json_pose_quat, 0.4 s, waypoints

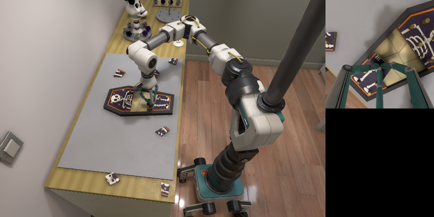R 425 -291 58, 0 -1 -100, 21 -98 1, 5, tips 0 -8 198, 7 5 198, -9 5 198. Base. Camera 404 399 920, -4 -59 -80, -100 7 -1
{"arm": {"position": [0.425, -0.291, 0.058], "rotation": [0.003, 0.994, 0.108, -0.001], "gripper": 0.005, "thumb": [0.000, -0.008, 0.198], "index": [0.007, 0.005, 0.198], "middle": [-0.009, 0.005, 0.198]}, "base": [0.000, 0.000, 0.000]}

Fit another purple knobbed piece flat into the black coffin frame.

{"arm": {"position": [0.425, -0.290, 0.055], "rotation": [0.001, 0.995, 0.095, -0.001], "gripper": 0.020, "thumb": [0.000, 0.010, 0.191], "index": [-0.018, -0.009, 0.185], "middle": [0.017, -0.010, 0.185]}}
